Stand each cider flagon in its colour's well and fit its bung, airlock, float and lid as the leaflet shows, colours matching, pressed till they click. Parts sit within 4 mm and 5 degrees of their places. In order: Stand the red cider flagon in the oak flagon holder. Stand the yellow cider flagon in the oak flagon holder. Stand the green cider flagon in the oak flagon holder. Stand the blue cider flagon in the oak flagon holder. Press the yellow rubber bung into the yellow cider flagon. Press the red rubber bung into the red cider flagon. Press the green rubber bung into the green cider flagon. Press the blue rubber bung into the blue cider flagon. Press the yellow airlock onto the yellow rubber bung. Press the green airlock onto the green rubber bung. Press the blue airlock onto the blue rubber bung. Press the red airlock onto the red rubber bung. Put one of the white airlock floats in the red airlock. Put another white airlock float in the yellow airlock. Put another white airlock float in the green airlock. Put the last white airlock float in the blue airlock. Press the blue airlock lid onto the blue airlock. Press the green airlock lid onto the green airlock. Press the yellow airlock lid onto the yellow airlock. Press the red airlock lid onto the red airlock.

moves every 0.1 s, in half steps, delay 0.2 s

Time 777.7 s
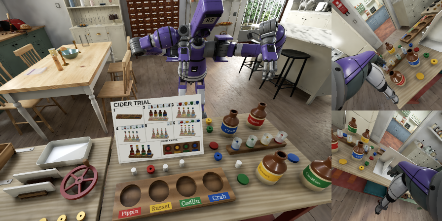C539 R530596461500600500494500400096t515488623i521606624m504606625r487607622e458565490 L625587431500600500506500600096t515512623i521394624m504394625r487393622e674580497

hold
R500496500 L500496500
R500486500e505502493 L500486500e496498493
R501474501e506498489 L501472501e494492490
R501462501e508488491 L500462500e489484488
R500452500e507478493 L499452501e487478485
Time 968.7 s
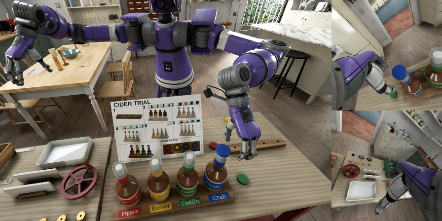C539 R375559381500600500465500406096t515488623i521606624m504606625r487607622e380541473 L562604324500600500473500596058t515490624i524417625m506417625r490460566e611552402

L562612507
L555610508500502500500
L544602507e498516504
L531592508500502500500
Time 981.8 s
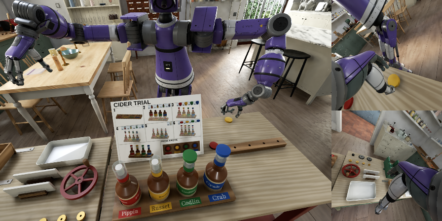C539 R375559381500600500465500406096t515488623i521606624m504606625r487607622e380540473 L597648421500600500586500449057t515489624i524417625m506417626r490460566e627537439

L501540499
L500536500
L500524500t500497500i500503500m500503500
L500514500t500496500i500502500m500502500
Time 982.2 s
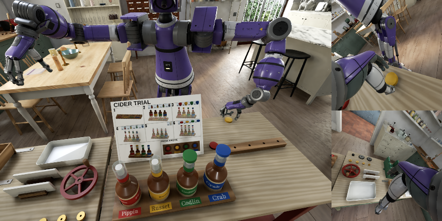C539 R375559381500600500465500406096t515488623i521606624m504606625r487607622e380540473 L597655421500600500586500449057t515489624i524417625m506417626r490460566e627541434

L500508500t500491499i500504500m500505499r500500498
L500504500t500497500i500504500m500505500r500500501
Lt500496500i500505500m500505500r500500501
Lt500497500i500505500m500505500r500500501
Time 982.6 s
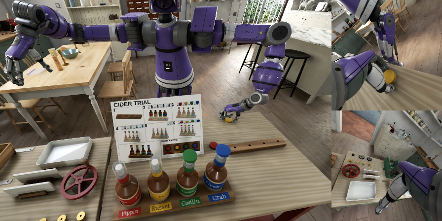C539 R375559381500600500465500406096t515488623i521606624m504606625r487607622e380540473 L597658421500600500586500449047t515483624i524420625m506421625r490460565e626543432

Li500505500m500505500
Lt500501500i500505500m501500500
Lt500499500i500501500m500501500
Lt501490499i499503500m500504499r500500498
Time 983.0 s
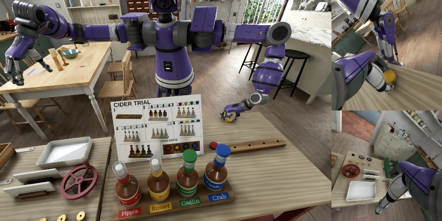C539 R375559381500600500465500406096t515488623i521606624m504606625r487607622e380540473 L597658421500600500586500449041t515483624i524427626m506426626r490460566e626543432

Lt501481497i499506499m500508498r500500497
Lt501479495i499509498m500510497r500500497
Lt501481496r500500497
L500490500t501480495i499511497m500512496r500500497
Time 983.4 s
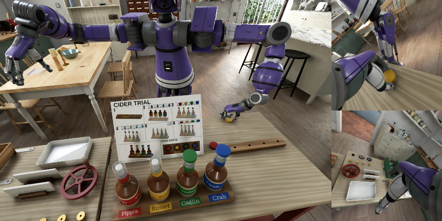C539 R375559381500600500465500406096t515488623i521606624m504606625r487607622e380540473 L597658421500600500586500449039t515480624i524427626m506426625r490460563e626543432

L500478497m500512497r500500497
L498476491i499511498r500500497
L493480480
L484476458500498500500t502479495r500499497
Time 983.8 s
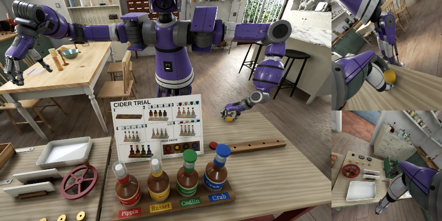C539 R375559381500600500465500406096t515488623i521606624m504606625r487607622e380540473 L597654420500600500586500449038t515480624i524428625m506427625r490460560e627541434

L474468438500496500500
L460458418500494500500
L447448408500494500500r500499499
L436440404500494500500
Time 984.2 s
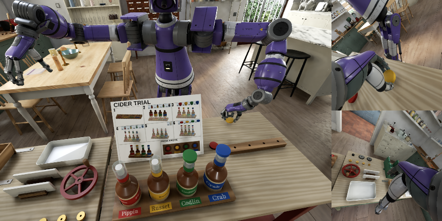C539 R375559381500600500465500406096t515488623i521606624m504606625r487607622e380540473 L592648408500600500587500451038t515480624i524428625m506427625r490459557e626541433

L432436408500492500500
L427436412500492500500
L422436415501492501500
L417436419501490501500
